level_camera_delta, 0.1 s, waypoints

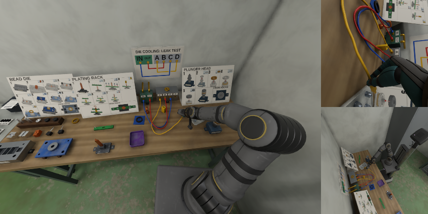R 166 603 473, 36 86 37, -80 7 60, 0, tips 13 33 106, 13 49 107, 6 37 57. Base. Head 3 47. Camera 660, 0 74 68, 100 0 0

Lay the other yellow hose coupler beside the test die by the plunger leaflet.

R499502522501485500500t501512496i502488496m500500499 B500500500 E495499
